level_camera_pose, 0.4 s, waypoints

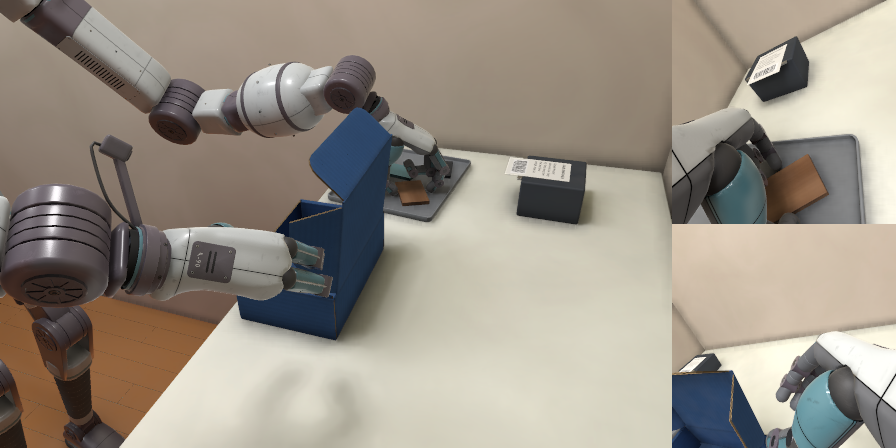R -76 383 526, 27 64 72, 94 -1 -35, 34, tips 22 30 153, 30 85 155, 6 85 154. L 129 555 1007, 1 100 -1, -100 1 -8, 36, tips 21 -20 143, 23 -98 145, 9 -54 93. Base. Camera 1370, -3 53 85, 100 5 0
R481596382527564572594499465034t500500500i500500500m500500500 L532639502501600499400501492036t500500500i500500500m500500500 B500500500

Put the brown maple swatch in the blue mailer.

L532642502501600499400501492027t504495490i502506491
